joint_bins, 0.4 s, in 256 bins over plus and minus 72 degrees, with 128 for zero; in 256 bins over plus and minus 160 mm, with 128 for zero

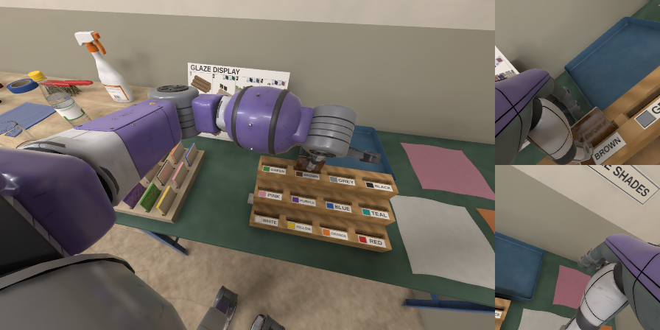R joints 132 52 -57 88 -102 108 -149, 502 -288 542, 0 0 -100, 100 0 0, 96, tips 15 -12 123, 21 106 124, 4 106 125, -13 107 122. L joints 94 26 -82 114 35 -98 90, 491 15 176, 4 -1 -100, -99 -15 -3, 32, tips 15 -23 125, 21 -70 125, 4 -70 125, -13 -71 122. Torso joints 463. Base. Head 28 52. Camera 138 35 543, 54 29 -79, 47 -88 0

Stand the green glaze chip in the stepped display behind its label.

128 128 128 128 128 128 128 255 128 128 128 128 128 128 128 128 128 128 128 128 132 128 133 130 134 123 126 85 128 128 128 128 128 128 128 128 128 128 128 128 128 128 128 128 128 128
